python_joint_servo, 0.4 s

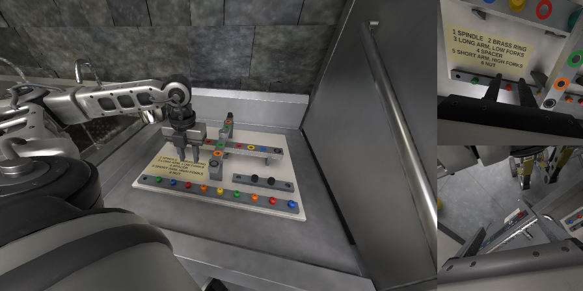R joints 154 75 -101 131 -41 116 -114, 210 -280 297, 0 0 -100, 0 100 0, 110. L joints 72 89 -66 130 -87 95 70, 306 345 100, 1 0 -100, 47 -88 0, 35. Torso joints 301. Base. Head 40 38. Camera 106 56 415, 60 51 -62, 64 -77 0
right.servo_j([2.686, 1.315, -1.757, 2.284, -0.719, 2.022, -1.996])
right.gripper.move(0.110)
left.servo_j([1.254, 1.547, -1.150, 2.270, -1.515, 1.652, 1.213])
left.gripper.move(0.035)
torso.move(0.301)
base.move(0.000, 0.000, 0.000)
head.move(0.699, 0.664)

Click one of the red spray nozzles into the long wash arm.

left.servo_j([1.186, 1.606, -1.192, 2.476, -1.568, 1.553, 1.363])
head.move(0.697, 0.664)
